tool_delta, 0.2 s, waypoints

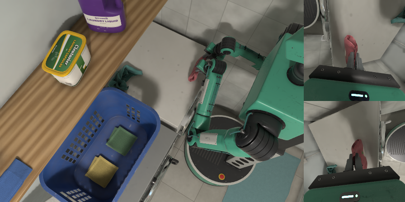R 297 1243 766, -37 90 23, 78 43 -45, 6. L 248 1243 675, -28 88 38, -78 -44 45, 5. Base. Camera 1403, -2 93 36, 100 2 0

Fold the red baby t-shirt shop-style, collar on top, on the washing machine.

R500500500500500500499 L500500500500500500496 B500500500
